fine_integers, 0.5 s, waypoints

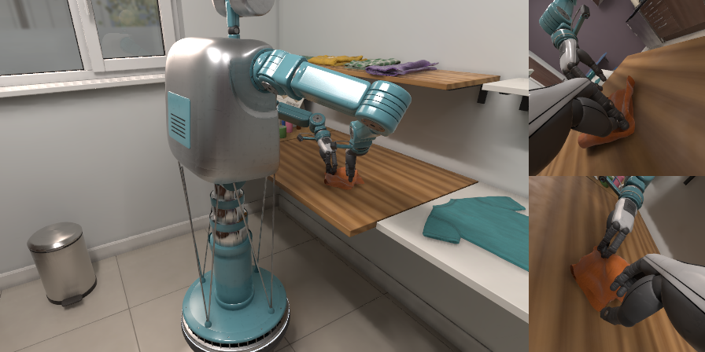R 357 -266 837, 0 0 -100, 70 71 0, 32, tips 15 23 125, 21 70 125, 4 70 126. L 394 -131 795, -7 -30 -95, 32 89 -31, 0, tips 10 -52 120, 20 -39 121, 6 -56 128. Base. Camera -500 -982 1328, 51 75 -41, 82 -57 -2
35690,-26565,83663,-11937,-29030,46,3184,1487,2334,12467,2117,7039,12546,385,6996,12565,39392,-13054,79545,-5250,-30375,4944,0,1005,-5224,12030,1996,-3865,12081,562,-5591,12811,0,0,0

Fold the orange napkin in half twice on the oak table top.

35878,-26242,84128,-17099,-26316,59,3219,1491,2272,12447,2090,7008,12556,388,7006,12563,39378,-12984,79345,-5247,-30371,4883,0,1947,-7887,10415,1791,-2542,11266,505,-3624,11708,2,2,1
